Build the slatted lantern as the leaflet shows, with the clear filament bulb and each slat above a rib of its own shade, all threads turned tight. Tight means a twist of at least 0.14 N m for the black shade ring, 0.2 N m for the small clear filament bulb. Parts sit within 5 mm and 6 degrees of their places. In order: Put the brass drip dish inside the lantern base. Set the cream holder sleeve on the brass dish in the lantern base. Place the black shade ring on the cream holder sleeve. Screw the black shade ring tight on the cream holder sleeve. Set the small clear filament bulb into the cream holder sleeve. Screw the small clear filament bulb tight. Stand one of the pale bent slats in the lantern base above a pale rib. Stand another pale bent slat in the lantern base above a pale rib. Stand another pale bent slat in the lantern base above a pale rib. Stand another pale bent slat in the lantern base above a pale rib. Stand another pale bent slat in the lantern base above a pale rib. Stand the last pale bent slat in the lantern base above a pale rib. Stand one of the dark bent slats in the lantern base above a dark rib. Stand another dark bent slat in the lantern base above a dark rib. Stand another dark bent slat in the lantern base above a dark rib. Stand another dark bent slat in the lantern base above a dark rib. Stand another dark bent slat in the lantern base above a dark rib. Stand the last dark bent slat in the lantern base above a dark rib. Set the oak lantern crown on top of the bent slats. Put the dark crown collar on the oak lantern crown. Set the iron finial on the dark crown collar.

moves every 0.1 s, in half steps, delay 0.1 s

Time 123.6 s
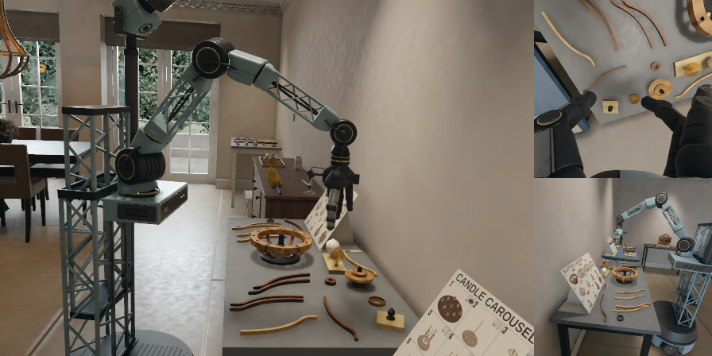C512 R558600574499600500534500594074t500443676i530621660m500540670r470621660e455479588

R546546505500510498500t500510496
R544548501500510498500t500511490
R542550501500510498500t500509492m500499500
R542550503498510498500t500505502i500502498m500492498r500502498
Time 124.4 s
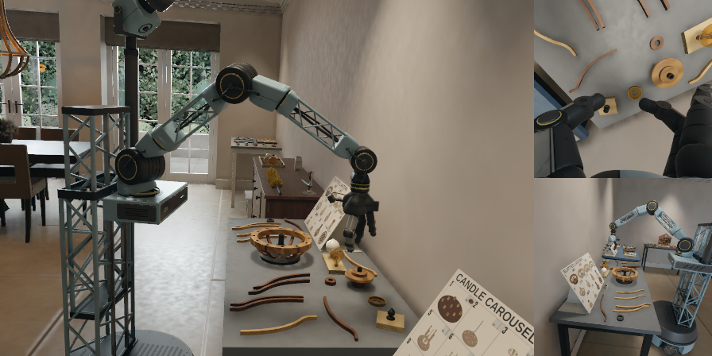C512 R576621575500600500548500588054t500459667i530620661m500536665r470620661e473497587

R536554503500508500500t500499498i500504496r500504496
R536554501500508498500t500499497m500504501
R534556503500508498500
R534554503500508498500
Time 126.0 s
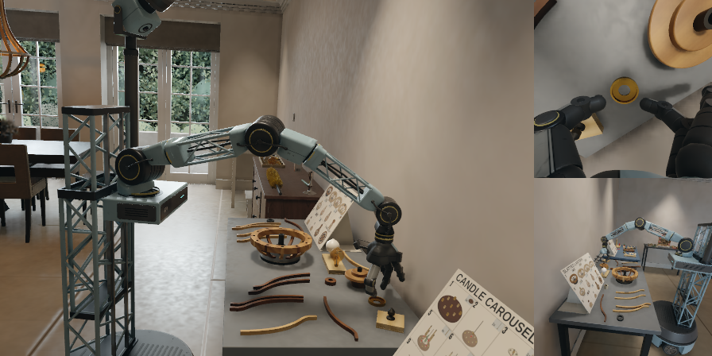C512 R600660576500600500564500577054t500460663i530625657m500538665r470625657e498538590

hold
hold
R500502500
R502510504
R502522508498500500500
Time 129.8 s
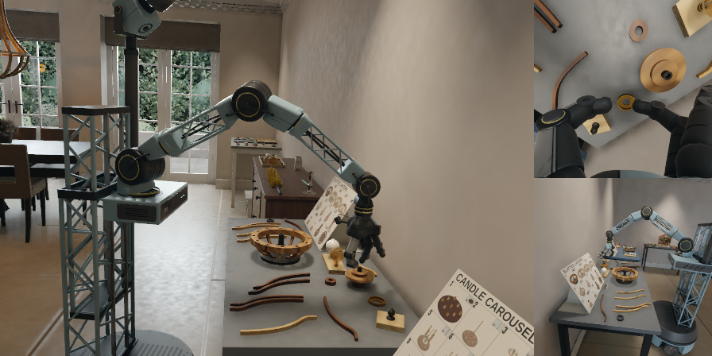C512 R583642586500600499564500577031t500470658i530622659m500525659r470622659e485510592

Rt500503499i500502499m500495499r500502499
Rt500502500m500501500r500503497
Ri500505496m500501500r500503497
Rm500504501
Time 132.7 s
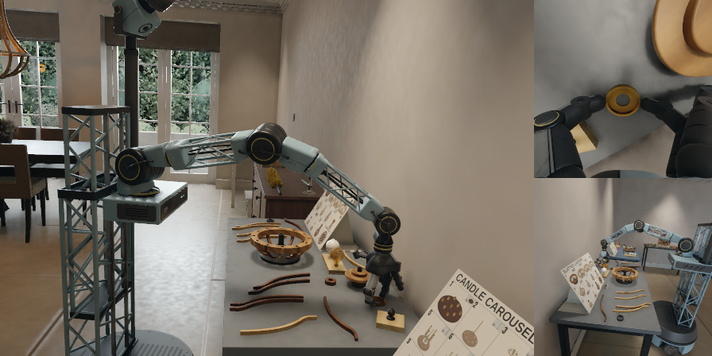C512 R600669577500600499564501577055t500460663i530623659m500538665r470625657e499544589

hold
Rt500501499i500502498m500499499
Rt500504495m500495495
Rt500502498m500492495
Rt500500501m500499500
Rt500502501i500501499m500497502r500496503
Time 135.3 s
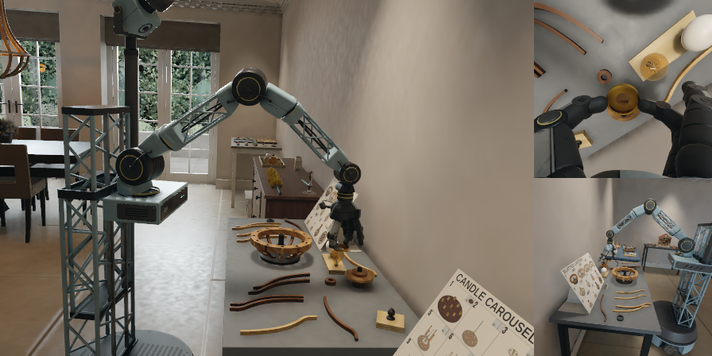C512 R572638623501600499564500577047t500464660i530603673m500533662r470598674e481497611

R415488595
R411492591i500496502
R409494587
R404498583502500502500i500497501r500499500
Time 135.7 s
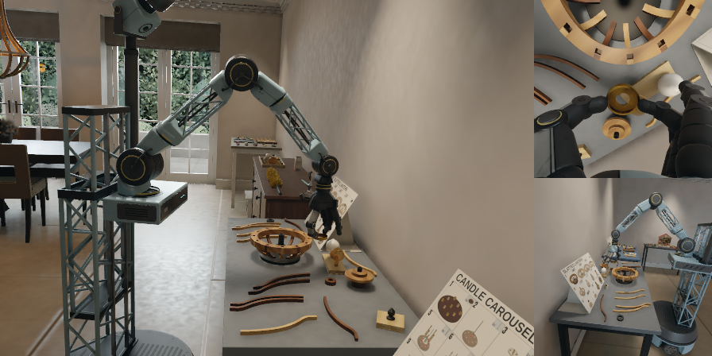C512 R554635643501600499564500577047t500464660i530599675m500533662r470596676e473486622

R400504581
R400510573
R402516565i500498501
R419520548
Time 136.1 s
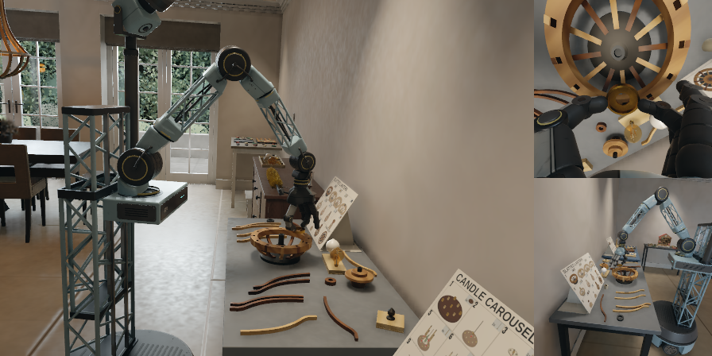C512 R533636660501600499564500577047t500464660i530596676m500533662r470595676e464478631

R445522532
R470518515
R486516504
R496508500
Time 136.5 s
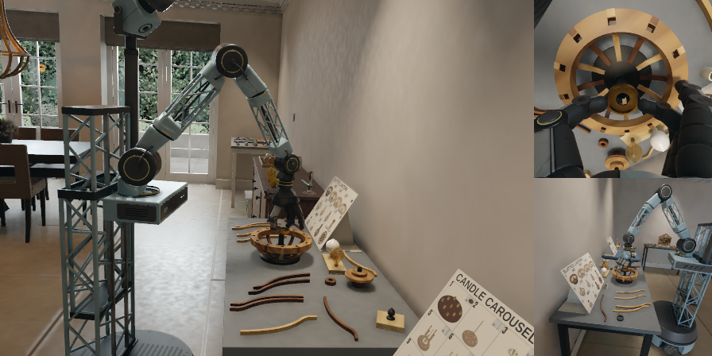C512 R521640667501600499564500577047t500464660i530594677m500533662r470595676e462477637

R500506500
hold
R500500500
hold
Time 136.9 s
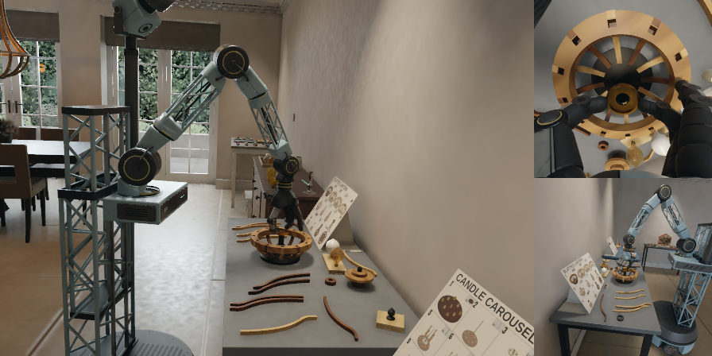C512 R520642667500600500564500577047t500464660i530594677m500533662r470595676e463477637

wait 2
R498500498500500502500
R498502498
R500502498500500502500
hold
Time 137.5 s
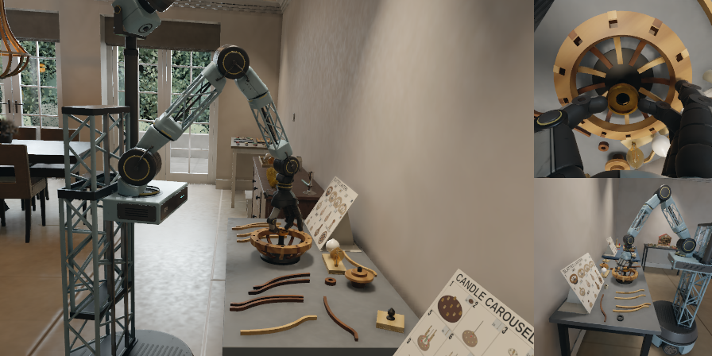C512 R520642667499600500564501577047t500464660i530594677m500533662r470595676e463478637

hold
hold
R500500500498500502500
R500502498
R500504500
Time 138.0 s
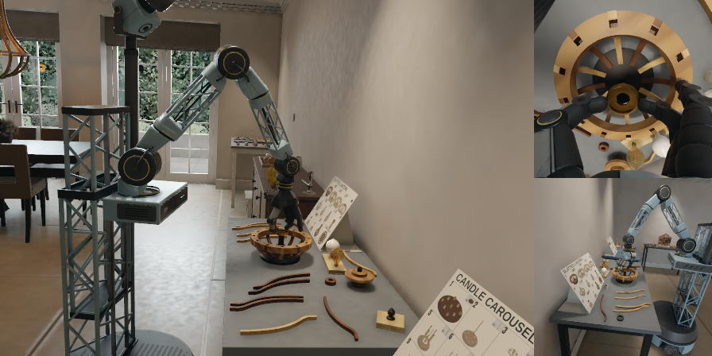C512 R520642667499600499564501577047t500464660i530594677m500533662r470595676e463478637

R500506498
R500506500
R500506500
hold
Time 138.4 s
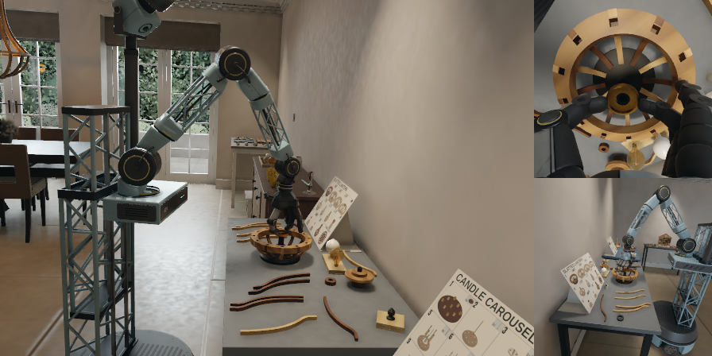C512 R520643667498600499564502577047t500464660i530594677m500533662r470595676e464479637

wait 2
Ri500502499
Ri500492503r500492503
hold
Ri500492503r500492503
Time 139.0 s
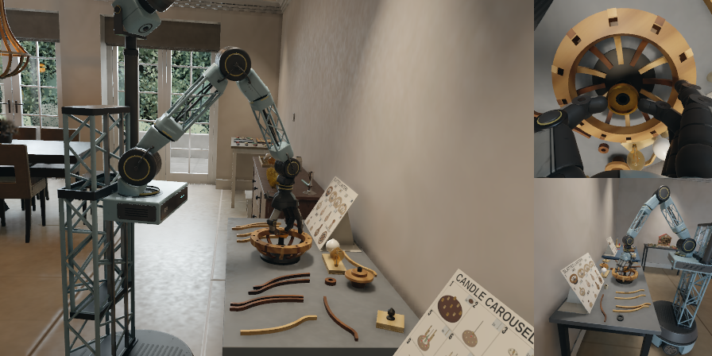C512 R520644667498600499563502577047t500464660i530591678m500533662r470591677e465479637

Ri500493502r500492503
Rr500492503
Ri500495501m500492497r500492503
Ri500495501r500494502
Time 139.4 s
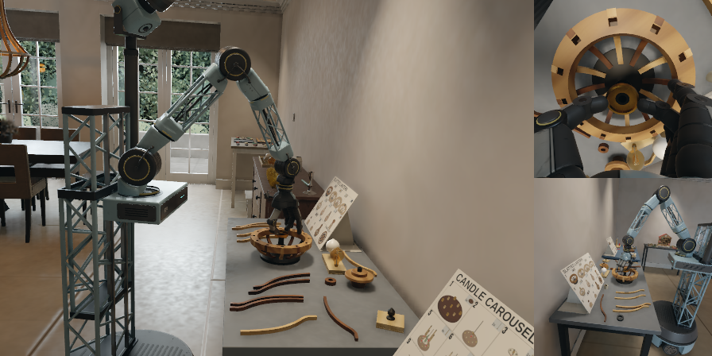C512 R520644667498600499563502577043t500465662i530583680m500531661r470583681e464479637

R498502498t500505496i500495501
Rt500502498i500496501
Ri500496501
hold
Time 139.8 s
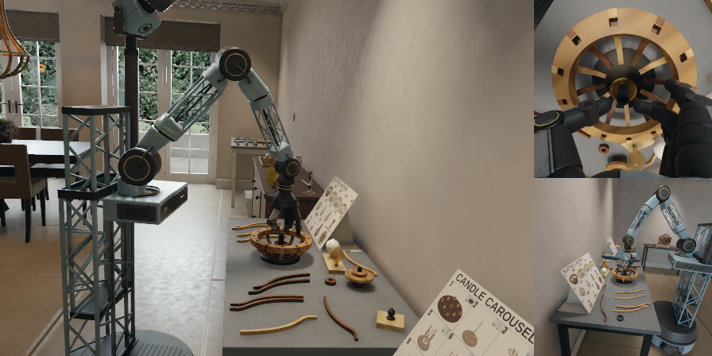C512 R520644667498600499563502577032t500471657i530577682m500526659r470579682e465479637

R500502500i500497500
R500514500
R500526500i500498500
R500540500i500497500
R500546500
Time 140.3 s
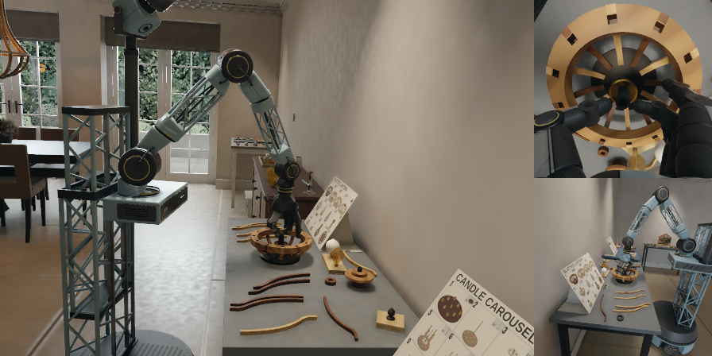C512 R520648667498600499564502577032t500471657i530574682m500526659r470579682e466481638

R500540500i500497500
R500526500i500497500
Ri500497500
R500504500i500497500
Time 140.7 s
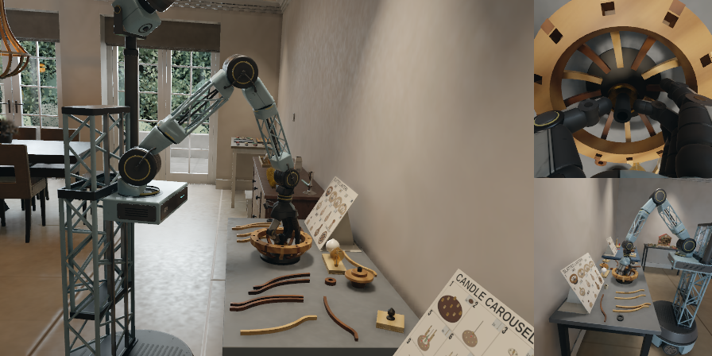C512 R520655667498600499563502577032t500471657i530571682m500526659r470578682e471485640

Ri500497500
Ri500497500
Rt500503503i500503498m500497501r500503498
Ri500492501
Rt500503503i500492501m500497501r500502499
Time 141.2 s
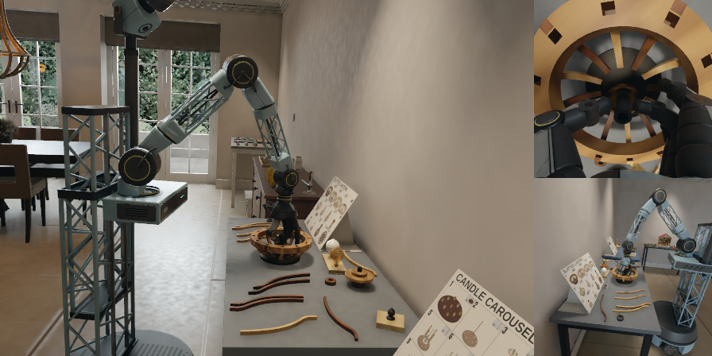C512 R520655667498600499563502577030t500472659i530568681m500525659r470577682e471485640

Rt500503503i500492501m500497501
Rt500503503i500493500r500501499
Rt500503503i500494500m500497501r500502499
Rt500503503i500494500m500497501
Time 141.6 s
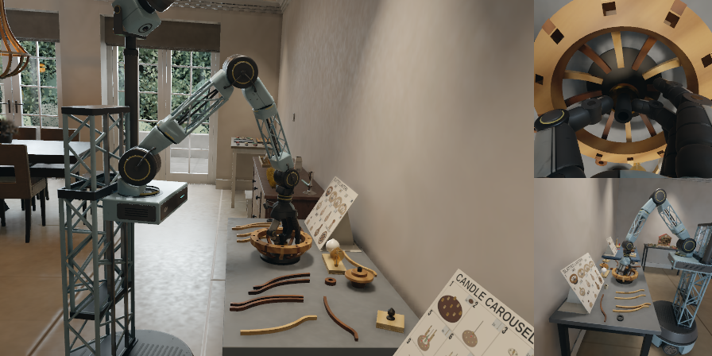C512 R520655667498600498563503577026t500473662i530558682m500522661r470579681e471485640

Rt500503503i500495500m500497501
Rm500497501
Ri500497499m500498501
Rt500502501m500498501
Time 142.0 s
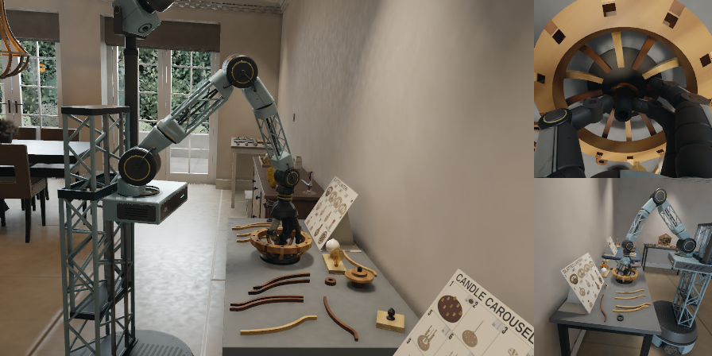C512 R520654667497600498563503577025t500473665i530553682m500522663r470580680e471485640

Ri500498499m500499502
Ri500498499m500501502
Ri500497499m500503502
R500508502i500497499m500505502
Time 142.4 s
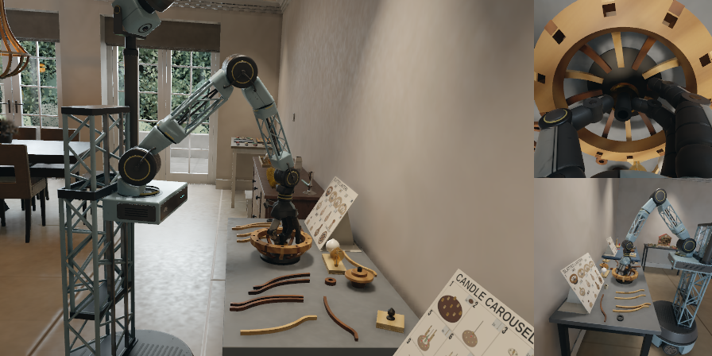C512 R520654667497600498564503577026t500473665i530549681m500522665r470580680e471485640

R500496502t500501501i500497499m500507502
R502478502i500497499
R500452500i500497499m500504502
R500432498i500497499m500500502
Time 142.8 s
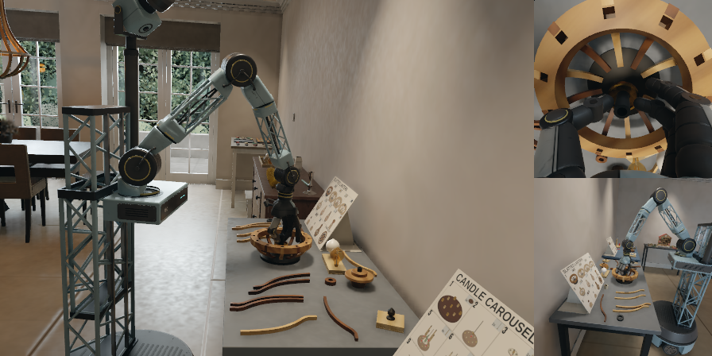C512 R520651667498600498563503577032t500473666i530546679m500528667r470580680e470484640

R500438500i500497499
R500456502m500500502
R500478500
Rm500502502
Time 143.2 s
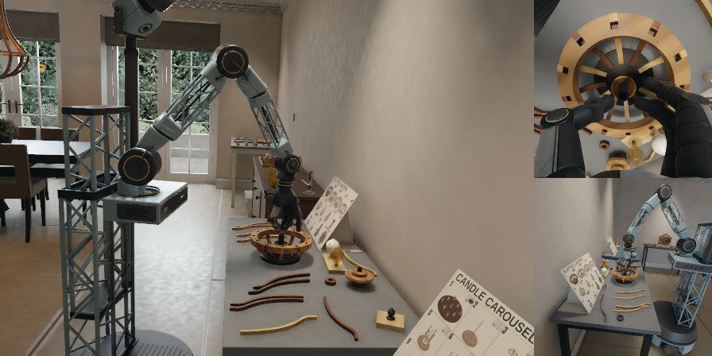C512 R520640667498600499563502577031t500474666i530543678m500529669r470580680e462477637

hold
Rm500502502
Rm500502502
Rt500492506i500507502m500508505r500502500
Rt500470514i500519503m500523508r500505499
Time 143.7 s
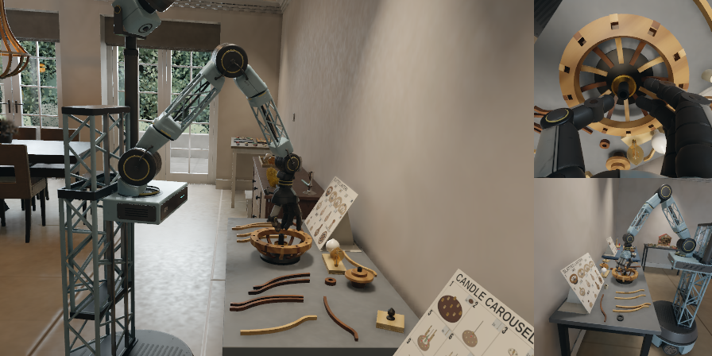C512 R520639667498600499564502577035t500474666i530543678m500532672r470580680e462476636

Rt500446513i500537502m500546508r500508499
Rt500447506i500538498m500548503r500508498
Rt500462498i500524497m500531498
Rt500480496i500512497m500513497
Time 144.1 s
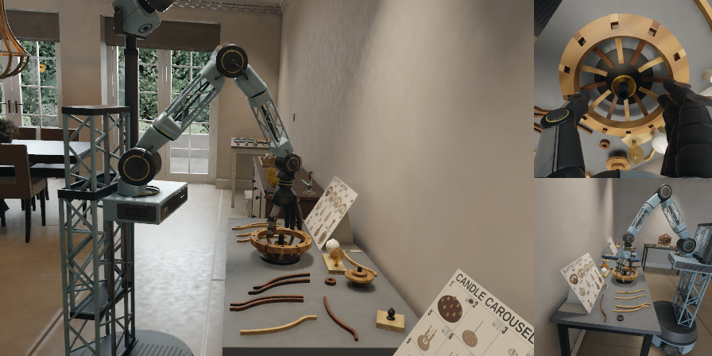C512 R520639667498600499563502577134t500423680i530581680m500580681r470589679e462477636

Rt500490497i500507498m500507498
Rt500494498
R500498500t500498498i500499499m500499499r500498500
R502490504500498500500t500502499i500494500m500493500r500495500
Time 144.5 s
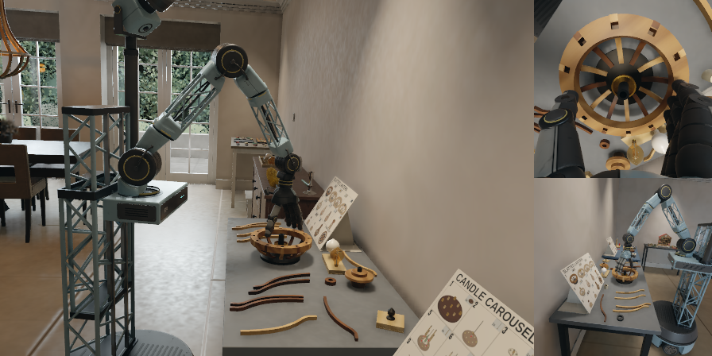C512 R520639667498600499563502577152t500410677i530590678m500590678r470590678e462477636

R504478508500494500500t500506499i500491500m500490500r500492500
R510474514500488500500t500509500i500490500m500490500r500490500
R515474520500484500500t500510500i500489500m500490500r500490500
R519480525500482500500t500509500i500489500m500490500r500490500
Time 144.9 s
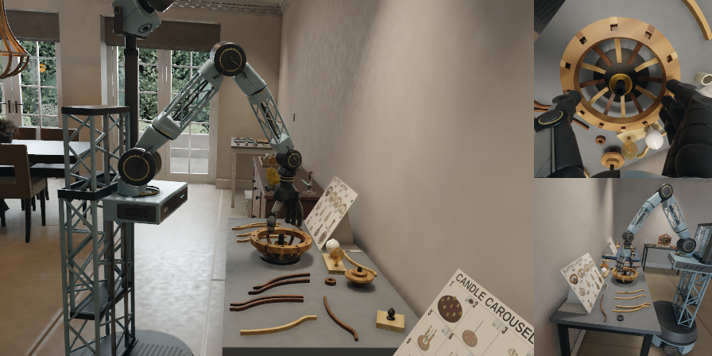C512 R521635669498600499559502581137t500417676i530578678m500577678r470580678e460475636

R519482529500482500500t500508500i500489500m500490500r500490500e506504496
R519488531500482500500t500507500i500489500m500489500r500489500
R521492531500482498500t500507500i500489500m500489500r500489500
R519496531502480500500t500507499i500489500m500489500r500489500
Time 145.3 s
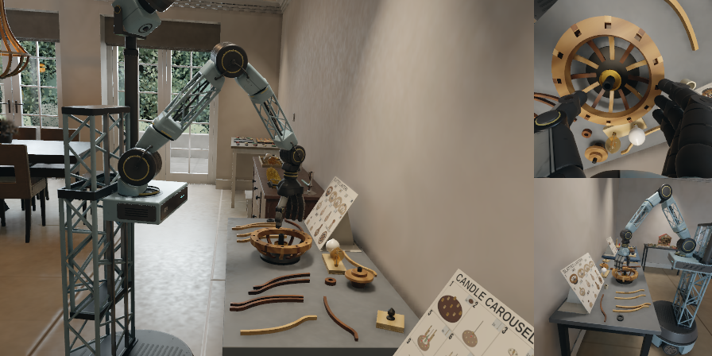C512 R525632675498600498548502588115t500427677i530565678m500564678r470567678e461476636

R521496531502480500500t500508499i500489500m500489500r500489500
R521498529500480500500t500509499i500489500m500489500r500489500
R521502531500480498500t500509500i500488500m500488500r500489500
R519504531500480500500t500510500i500488500m500488500r500488500
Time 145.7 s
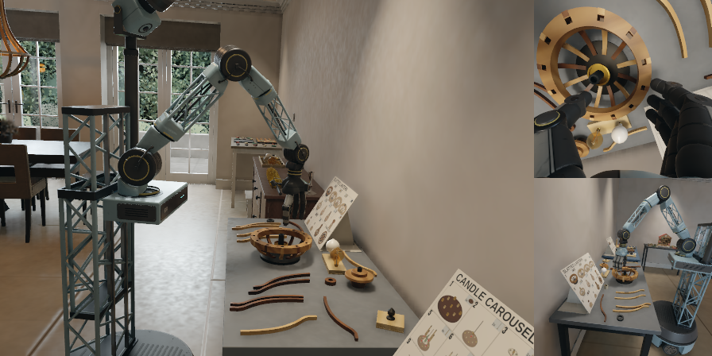C512 R530631682498600498534502594092t500435676i530552678m500551678r470554678e464479637

R521504529500480500500t500511500i500488500m500488500r500488500
R519506529502480500500t500511500i500488500m500488500r500488500
R519508529502480498500t500510500i500495500m500495500r500489500
R519508527500480498500t500510500i500495500m500495500r500495500
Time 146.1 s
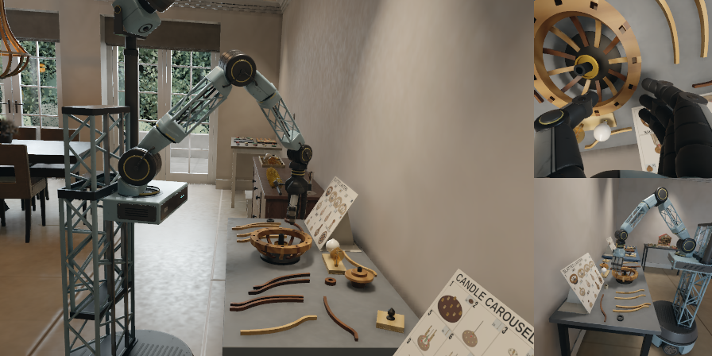C512 R534632688499600499520502598067t500447676i530538678m500537678r470540678e468483638

R519510529500480500500t500511500i500497500r500496500
R519510531500480500500t500512500
R519510527502480498500t500502500m500498500r500497500
R519512527502480498500t500508499i500494499m500494499r500494499
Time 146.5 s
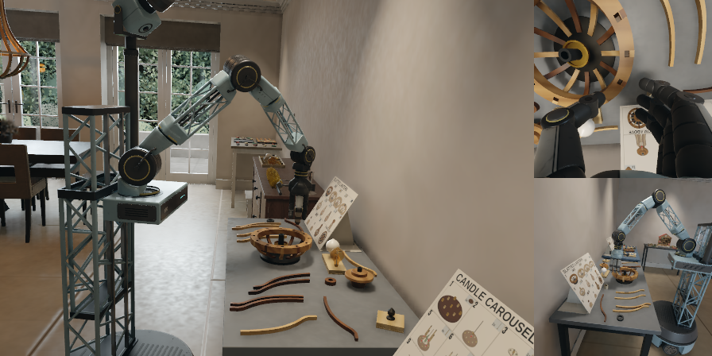C512 R538634695499600498505502600052t500459676i530534678m500534678r470535678e473487640

R519514527500480500500t500502500i500499500m500499500r500499500
R519516529500480500500t500505500m500501500
R519516529500480498500r500502500
R517516527500482498500
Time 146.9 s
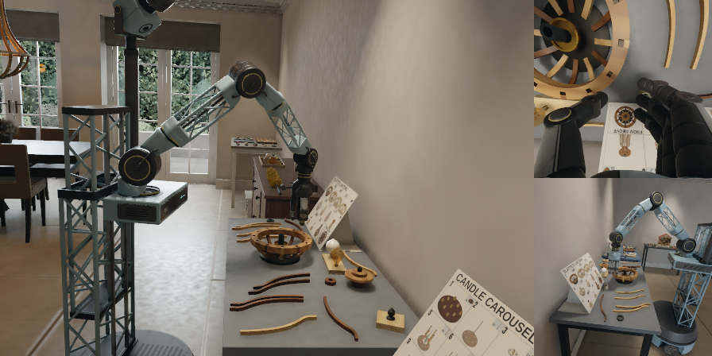C512 R542637701500600498490502599047t500462676i530532678m500532678r470532678e477492642

R517518525502482500500i500501500
R519520525502480500500
R519520525500480500500
R517522529500482498500
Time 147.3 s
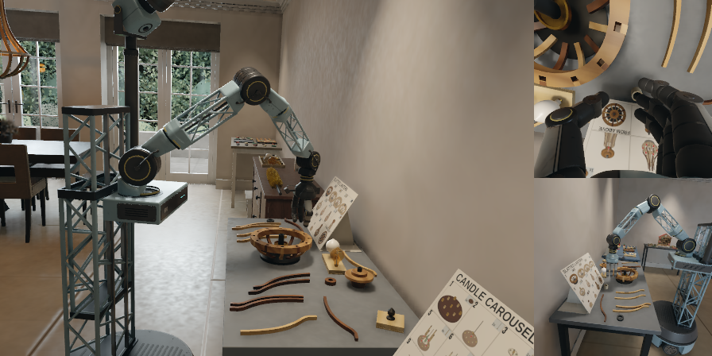C512 R546641706500600499476501597046t500464676i530533678m500533678r470533678e482498644

R515522528500482498500
R515524526502482500500
R519524525502482500500
R517526523500482500500
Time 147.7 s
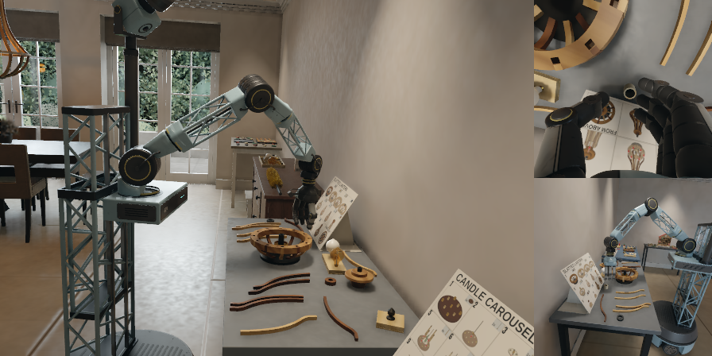C512 R549646712500600499463501593046t500464676i530533678m500533678r470533678e486504647

R517526523500484498500
R513528522502484498500
R513526520502486500500
R508520514500490500500
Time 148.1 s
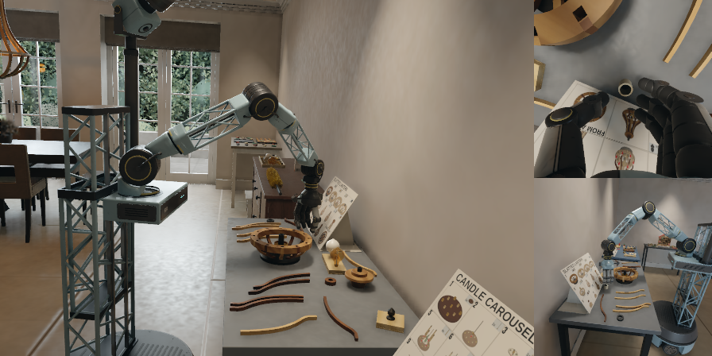C512 R553652717500600499452501588046t500464676i530533678m500533678r470533678e490511650

R506512510500494498500
R500508504
R500504500
hold
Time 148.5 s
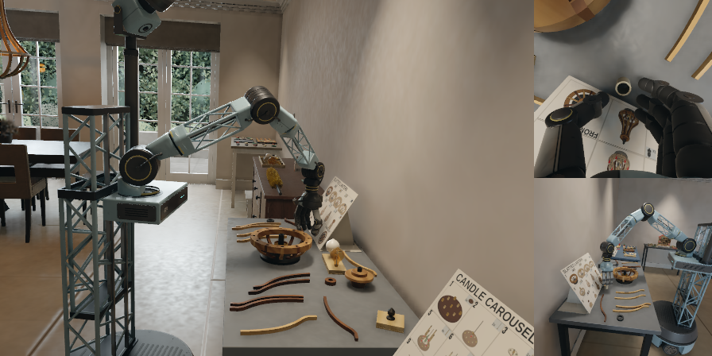C512 R554655718501600499449501586046t500464676i530533678m500533678r470533678e492515651

hold
R500510498
R502522498
R502534498
R500534498
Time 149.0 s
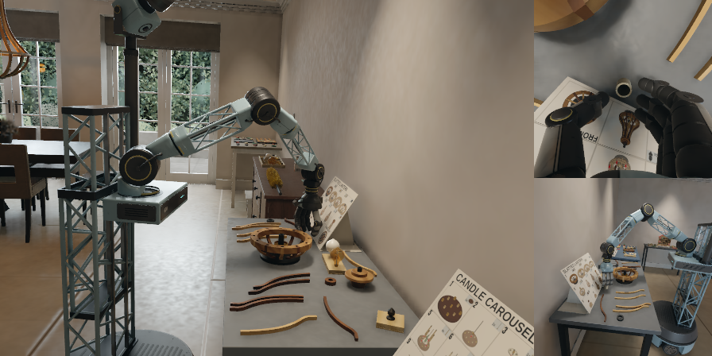C512 R554657718501600499449501586046t500464676i530533678m500533678r470533678e492516652

R498530498
R500520500
R500510500
hold
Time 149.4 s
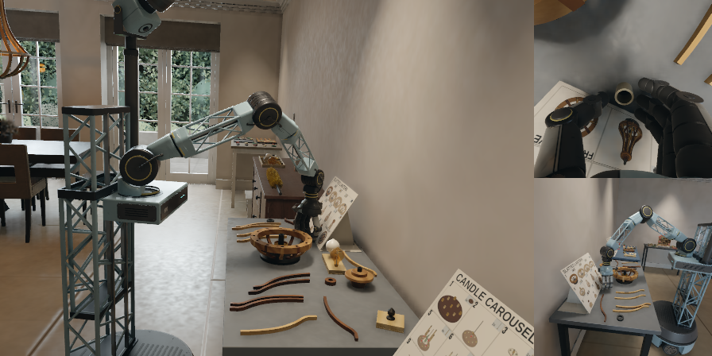C512 R554663718501600499449501586046t500464676i530533678m500533678r470533678e494520653

hold
hold
Rt500504500i500496500m500496500r500496500
Rt500505500i500495500m500495500r500495500
Rt500505500i500495500m500495500r500495500
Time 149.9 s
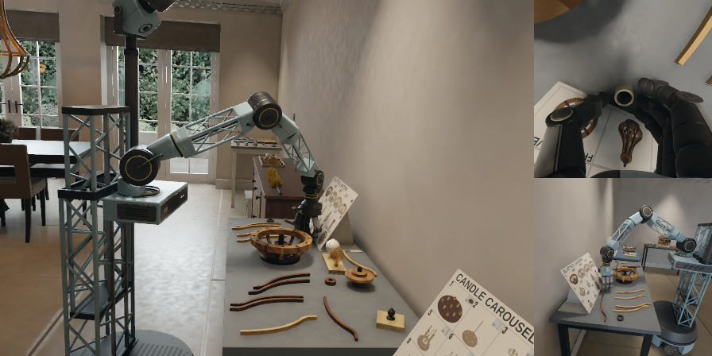C512 R554664718501600499449501586043t500465676i530532678m500532678r470532678e494520653

Rt500505500i500495500m500495500r500495500
Rt500505500i500495500m500495500r500495500
Rt500505500i500495500m500495500r500495500
Rt500505500i500495500m500495500r500495500
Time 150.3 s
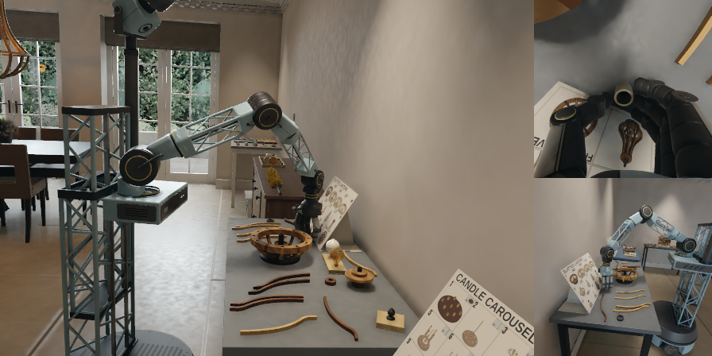C512 R554664718501600499449501586031t500471676i530526678m500526678r470525678e494520653

Rt500505500i500495500m500495500r500495500
Rt500499500i500495500m500499500r500495500
Rt500499500i500495500r500495500
Ri500495500r500495500
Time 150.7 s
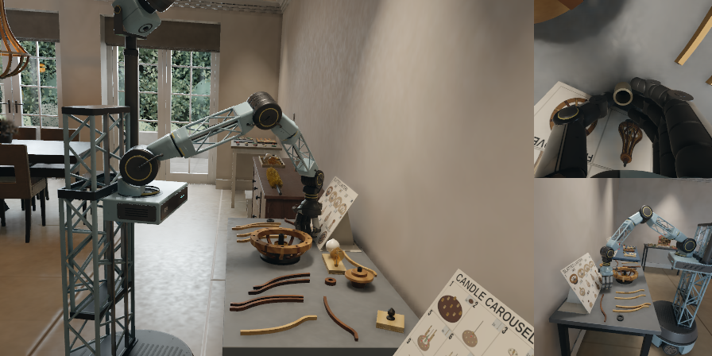C512 R554664718501600499449501586027t500473676i530520678m500523679r470520678e494520653

Ri500495500r500495500
Ri500495500r500495500
Ri500495500r500495500
Ri500495500r500495500
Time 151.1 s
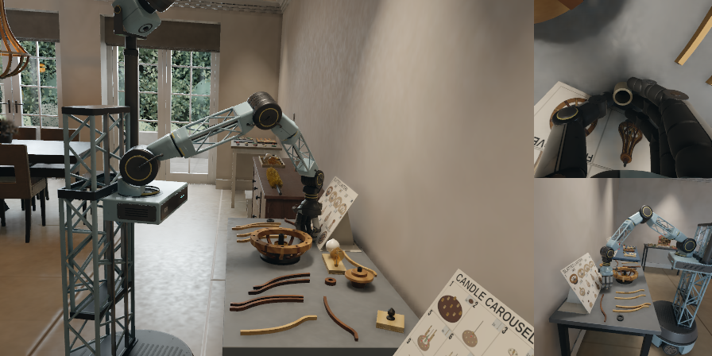C512 R554664718501600499449501586028t500473676i530514678m500523679r470514678e494520653

Ri500495500r500495500
Ri500498500r500495500
Rt500505499i500499499m500497499r500499499
Rt500509497i500497498m500495498r500499498
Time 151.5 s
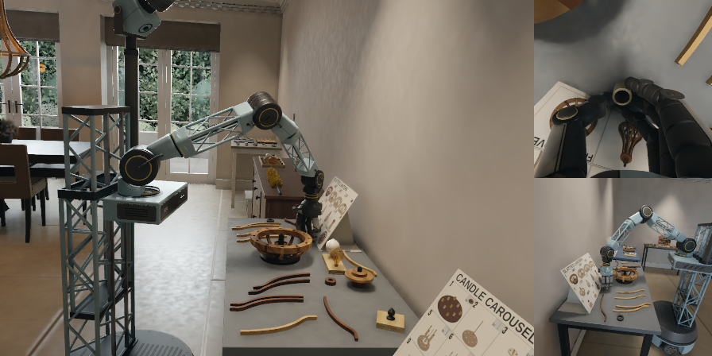C512 R554664718501600499449501586028t500472676i530511679m500523678r470508678e494520653

Rt500512496i500495497m500494498r500498498
Rt500508497i500495498m500495499r500499499
Rt500507498r500499500
hold
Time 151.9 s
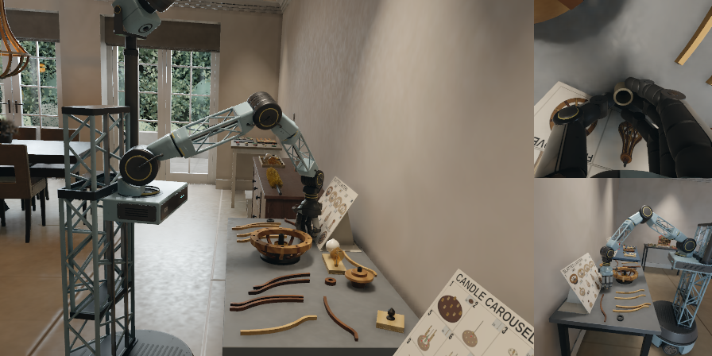C512 R554664718501600499449501586024t500476675i530511678m500523678r470507676e494520653

Rm500494498
hold
R500494500
R500482500
R500464498
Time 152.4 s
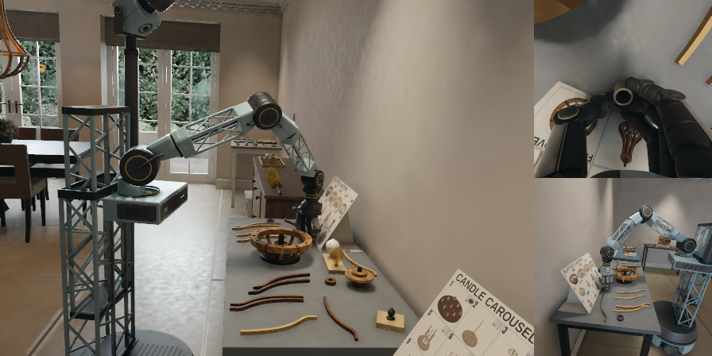C512 R554663718501600499449501586024t500476675i530511678m500523678r470507677e494520653

R498444492
R487426478502500502500
R475410461
R464406443m500494498
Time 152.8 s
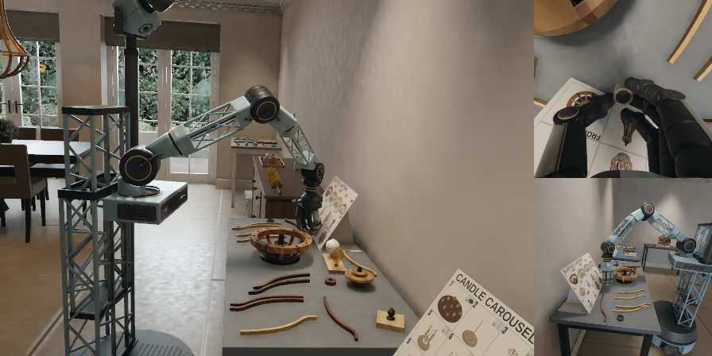C512 R553653716501600500449501586024t500476675i530511678m500523678r470507677e491512649

R454414427502500502500t500508498i500494498m500493498r500499500
R445430416t500509498i500493498
R439446406502500504500t500510497i500493497m500492498r500498499
R435464402
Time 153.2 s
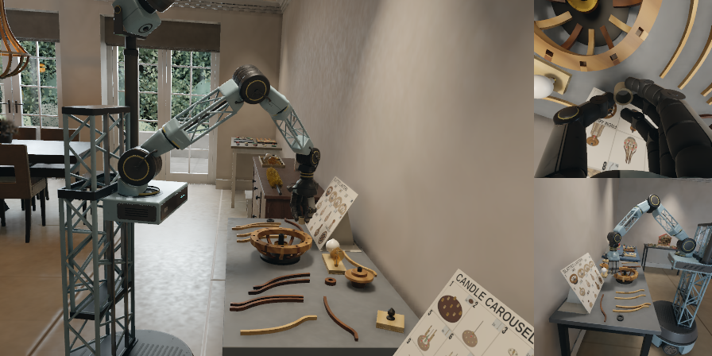C512 R544635702500600501449499586024t500476675i530511678m500522678r470506677e480494636

R433482396502500504500i500492497
R435500398
R437516404
R450526424500500504500t500508498i500494498
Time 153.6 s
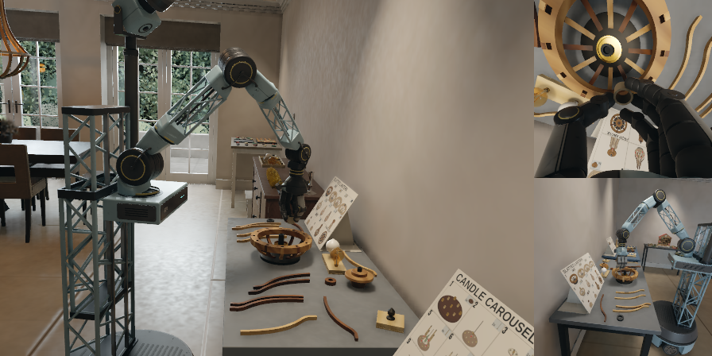C512 R530631681499600503449497586023t500476675i530511678m500522678r470505676e468482622

R466526447t500506498m500493498r500501501
R481520469
R490514486
R496508494
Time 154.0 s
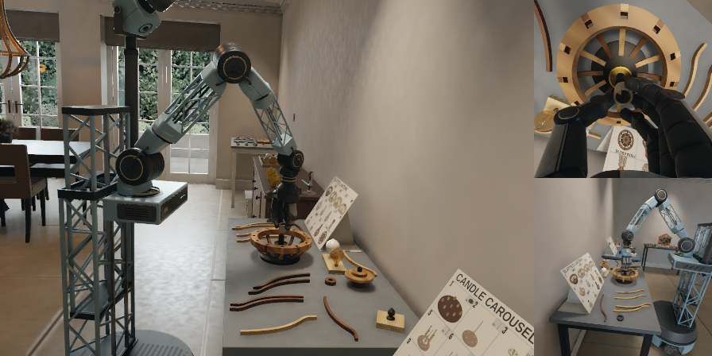C512 R522636669498600503449496586024t500476676i530511678m500522678r470506676e465480616

R498506498i500495498
hold
hold
hold
